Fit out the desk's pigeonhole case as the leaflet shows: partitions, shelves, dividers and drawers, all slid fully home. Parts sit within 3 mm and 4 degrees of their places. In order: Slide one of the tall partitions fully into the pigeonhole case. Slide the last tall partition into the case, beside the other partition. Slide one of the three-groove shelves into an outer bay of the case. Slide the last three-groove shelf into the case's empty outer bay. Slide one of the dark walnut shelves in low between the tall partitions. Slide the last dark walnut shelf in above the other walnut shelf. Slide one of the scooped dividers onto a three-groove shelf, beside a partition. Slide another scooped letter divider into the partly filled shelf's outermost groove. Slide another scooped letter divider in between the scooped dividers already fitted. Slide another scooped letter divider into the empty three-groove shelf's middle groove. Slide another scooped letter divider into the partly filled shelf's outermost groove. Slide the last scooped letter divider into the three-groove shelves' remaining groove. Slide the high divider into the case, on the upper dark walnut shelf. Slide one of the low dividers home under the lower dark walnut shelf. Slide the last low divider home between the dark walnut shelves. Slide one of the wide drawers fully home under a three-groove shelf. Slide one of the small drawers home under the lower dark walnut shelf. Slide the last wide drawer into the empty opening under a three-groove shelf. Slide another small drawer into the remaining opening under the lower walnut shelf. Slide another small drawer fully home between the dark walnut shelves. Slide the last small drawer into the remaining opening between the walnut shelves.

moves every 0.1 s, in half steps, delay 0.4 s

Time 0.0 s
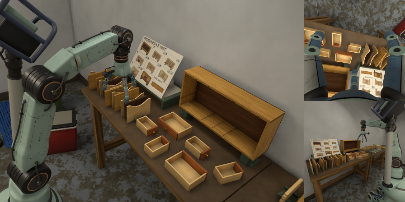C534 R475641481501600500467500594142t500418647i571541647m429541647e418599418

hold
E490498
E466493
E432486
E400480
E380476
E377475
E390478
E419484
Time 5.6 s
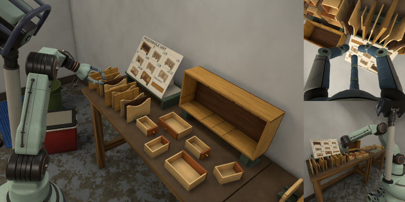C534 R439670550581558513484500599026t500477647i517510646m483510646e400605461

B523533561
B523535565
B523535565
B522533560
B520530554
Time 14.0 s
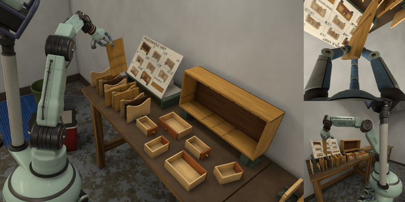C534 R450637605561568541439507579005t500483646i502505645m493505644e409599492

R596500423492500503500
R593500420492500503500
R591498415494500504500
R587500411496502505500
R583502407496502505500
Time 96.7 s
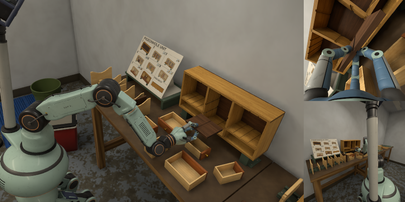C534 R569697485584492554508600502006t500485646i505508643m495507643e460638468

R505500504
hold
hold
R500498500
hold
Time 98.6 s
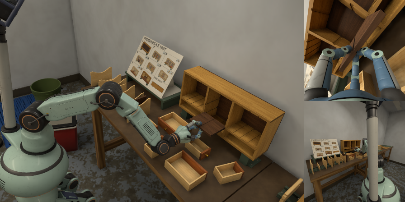C534 R574697488583490554510599503006t500485646i505508643m495507643e462642470

R542500531
R545502532
R547500535
R545500534
R544500532
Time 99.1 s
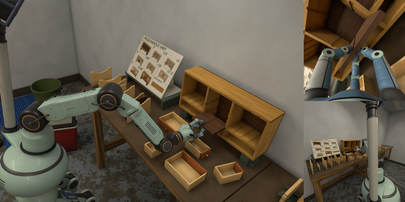C534 R579697492583490554510599503006t500485646i505508643m495507643e463644471

R540500530
R528500522
R520500514
R515500510
R514500509
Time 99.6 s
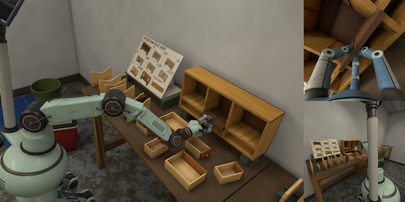C534 R592697501583490554510599503006t500485646i505508643m495507643e466655475

hold
hold
R503500503
hold
hold
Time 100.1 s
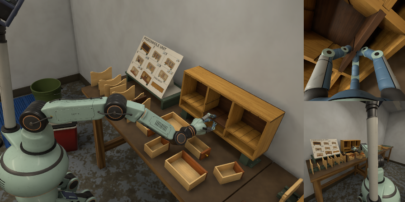C534 R597697504584490554510599503006t500485646i505508643m495507643e468662476

R502500501
Rt500515492i488490491m512490491
R503500499t500505497i496496497m504496497
Rt500499500i501500500m499500500
Rt500497500i503501500m498501500
Rt500495500i504502500m496502500
Rt500492500i510503501m490504501
Rt500495501i513503503m487504503
Rm489502503
R496502499i505501502m494501502
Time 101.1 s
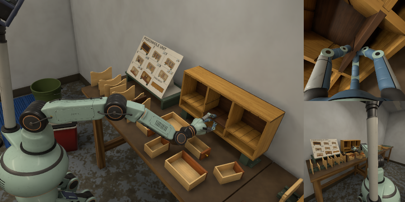C534 R597697504584490554510599503010t500483646i507509644m493509644e468662476

R480502486
R459500472502498501500t500502499m500499500
R439496464497494497500t500501499i499499500
R426492465491490490500
R434484488481484482500
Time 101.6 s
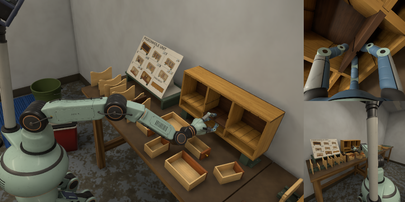C534 R597697504584490554510599503031t500476647i520512646m480512646e468662476

R451480516473478475500
R459480529471474470500
R456482530472474468500
R455484528472474468500
R453484527474474468500
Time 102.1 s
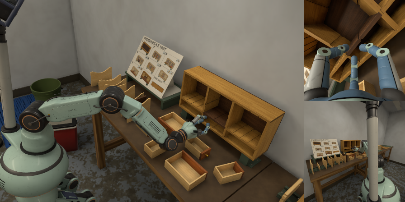C534 R581695497579488560518598497029t500477646i519511646m480511647e464648472

R454486525476472467500
R456490526475472465500
R456492526477474465500
R453490527477472465500
R454492525479472466500
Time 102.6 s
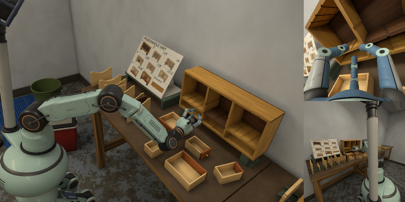C534 R568690506559487580548585479029t500477646i519511646m480511646e463646470

R457494524479472464500
R458496525479472464500
R458498525481474467500
R457498524481472465500
R457498522481472465500
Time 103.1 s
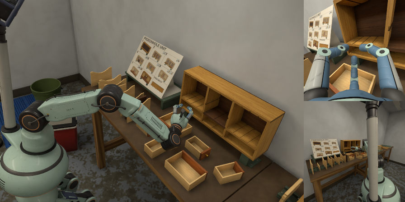C534 R555688513533491594577560479029t500477646i519511646m480511646e463645469

R459500523481472465500
R459500523481472465500
R459498523481470467500
R461498524481470467500
R461500524482470468500
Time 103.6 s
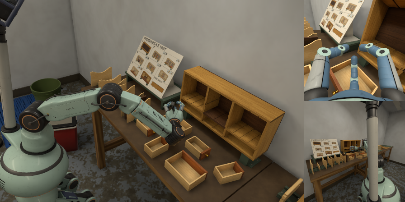C534 R542688520507503600596527493029t500477646i519511646m480511646e463644470

R459498523482470468500
R462496522481468465500
R462496522482468468500
R464496522482468468500
R464496522482468468500
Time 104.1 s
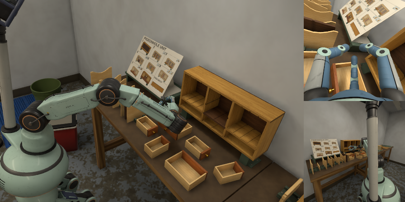C534 R530688526484522596598496518029t500477646i519511646m480511646e461640475

R464496521482468468500
R466494521482468468500
R468494522484468470500
R468494522484466470500
R469496520484466470500
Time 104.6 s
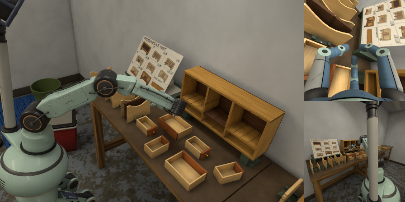C534 R519688532467546583583472548029t500477646i519511646m480511646e457632481

R471496521484466470500
R470496523484466470500
R470496523484464470500
R472498522484464470500
R473500520484464470500
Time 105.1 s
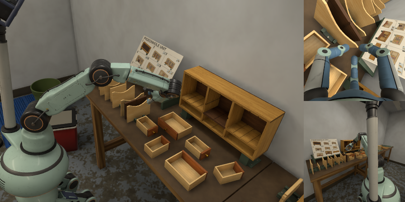C534 R510687537461568562553461575029t500477646i519511646m480511646e450624490

R473500520483464472500
R473500520483464472500
R473502520485464473500
R474502518485464473500
R474502518484464475500
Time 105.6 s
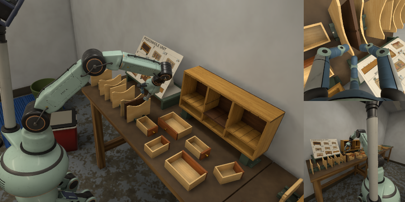C534 R503687542467586538513464593029t500477646i519511646m480511646e441615498

R474502518486462475500
R476500519486462475500
R476500517486464475500
R480500514490470481500
R486498509492478486500
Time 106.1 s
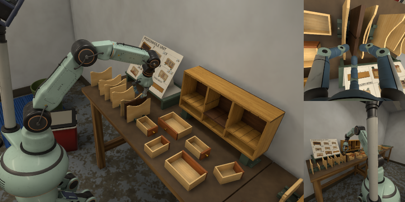C534 R496688547482597514472481594029t500477646i519511646m480511646e430608504

R493498506497488492500
hold
hold
hold
hold
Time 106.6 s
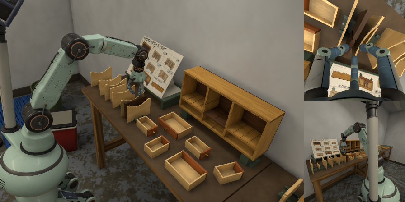C534 R491688551499600500443499582029t500477646i519511646m480511646e420602506

R503524497
R505546493498498499500
R504548495
R501540498
R501536498
R501532498
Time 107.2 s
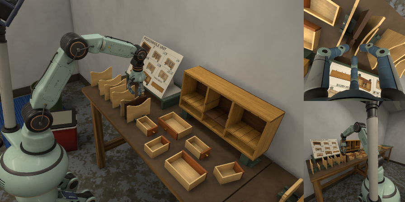C534 R491690551500600500441500581029t500477646i519511646m480511646e420602506

R500518500
hold
R500500500
hold
hold
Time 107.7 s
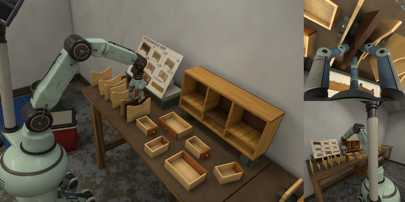C534 R491701550500600499441501581029t500477646i519511646m480511646e423605508

hold
Rt500504500i496498500m504498500
hold
Rt500504500i496498500m504498500
Rt500504500i496498500m504498500
Rt500504500i496498500m504498500
Rt500504500i496497500m504497500
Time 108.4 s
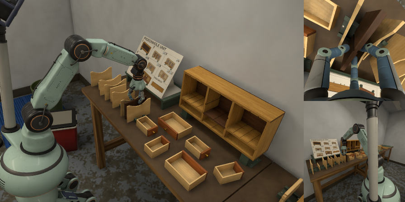C534 R491702550500600500441501581026t500479646i518510646m482510647e423605508

Rt500501500i499499500m501499500
Rt500507496i490494494m510494494
Rt500515492i482489488m518489488
Rt500520488i477485482m523486483
R500494500i484486487m515487488
R500484500t500521488i487486489m513487490
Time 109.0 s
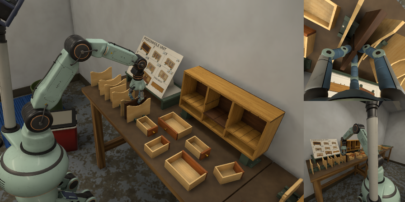C534 R491702550500600500441501581016t500483647i513508647m486509647e423605508

R498466499t500520489m512486490
R498450499
R495428496t500519490i483487487m516487487
R490406492
R487390489501502503500
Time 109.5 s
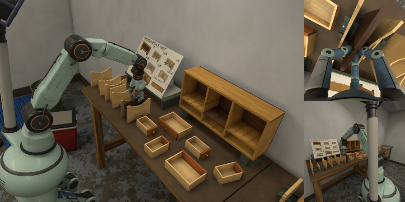C534 R491700550500600499441501581006t500485646i506507643m494507643e423605508

R486386486502506505500
R494414483508512514500
R507462481514522525500
R518496481518530531500
R522506483521532534500
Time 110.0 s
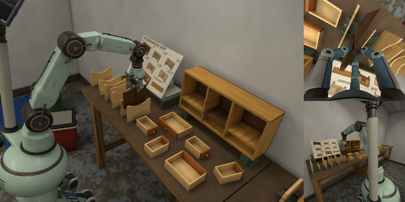C534 R489679548500600500441500581006t500484646i505507643m494507643e416599504

R522504481523532535500
R522504481524530533500
R523504479524528533500
R524504477524528533500
R526504478524528533500
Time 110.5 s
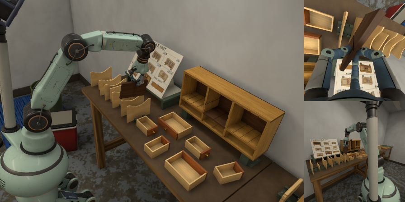C534 R491668544480597516463477590006t500484646i505507643m494507643e423602500

R524504477524526533500
R525504475525526535500
R525506473525526535500
R525508473523526535500
R525508473522526536500
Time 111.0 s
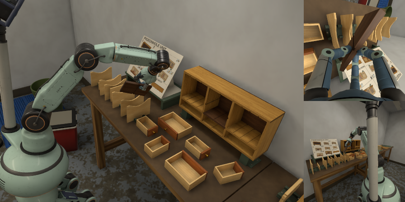C534 R496668539461580545499451587006t500484646i505507643m494507643e436609494

R525508473522526536500
R526508471522526536500
R528508472522526536500
R527510474522524538500t500520489i485486487
R529510475522524538500
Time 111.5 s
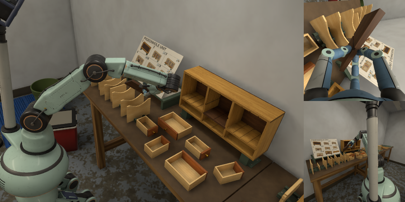C534 R503669532453552571538439570006t500484646i505507643m494507643e447619485

R530508473519524539500
R530508473519524539500i484487487
R530508473519524539500
R530510473518522541500
R530508471517520541500
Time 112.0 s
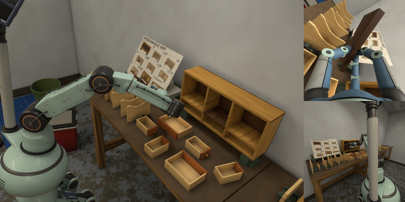C534 R511671525460519589573447544006t500484646i505507643m494507643e455628477

R533508470517522541500
R533506470518522543500
R531508469518520543500
R531506469516518542500
R534506468515518544500
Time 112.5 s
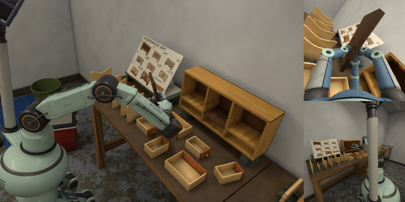C534 R520672518478491597595475519006t500484646i505507643m494507643e459635471

R533506465515518544500
R533508465516518542500
R533506465516518542500
R533508465513518544500
R533506465513518544500
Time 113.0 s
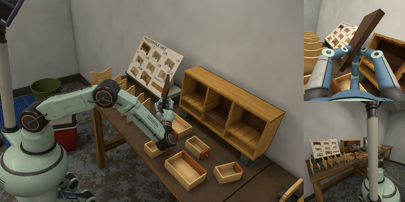C534 R530674509505472596599515499006t500484646i505507643m494507643e460638467

R533506463515518544500
R533508465515516544500
R534508468515516544500
R534508468515518544500
R534508468515518544500
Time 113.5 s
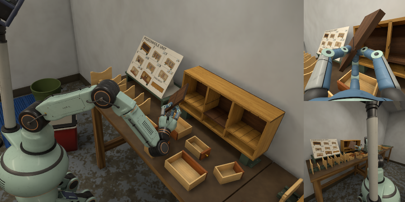C534 R540676499533467588583554489006t500484646i505507643m494507643e459636464

R532508467516518542500
R532508467516518542500
R532506467516520542500
R532506472517520539500
R534506479517518534500
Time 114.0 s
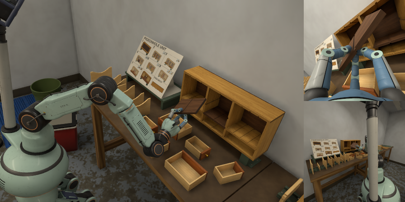C534 R550678489559475577551585488006t500484646i505507643m494507643e456631463

R536506495512514526500
R540502513506508513500
R531500518
R515500512
hold
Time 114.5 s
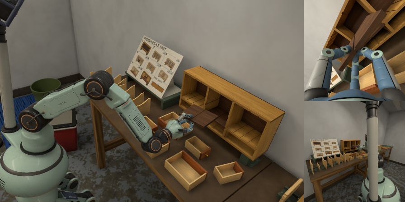C534 R560681481578490562513599498006t500484646i505507643m494507643e453626464

hold
hold
hold
R506498502500502500500
R510498506501504498500
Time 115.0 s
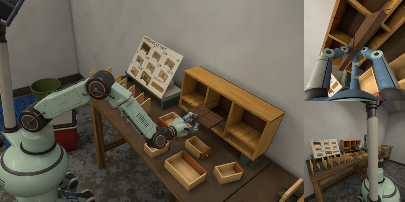C534 R566681483581494559508600500006t500484646i505507643m494507643e454627467

R512498509501504498500
R514500509499504497500
R512500509499504497500
R510500508500504500500
R507498505500504500500
R506498502
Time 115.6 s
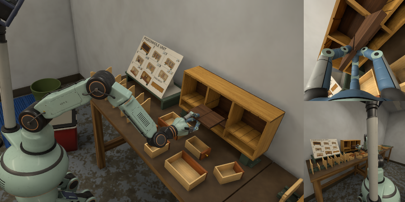C534 R568681484582493557508600500006t500484646i505507643m494507643e454627468

R504500501
hold
hold
hold
R505500504
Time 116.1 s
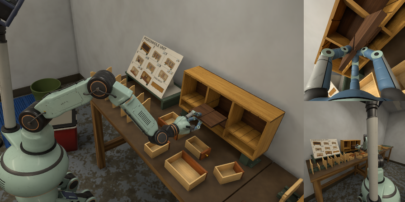C534 R571681486584493554509600499006t500484646i505507643m494507643e455628469

R512500509
R515498512
R511498511
R507498505
hold
R500500500
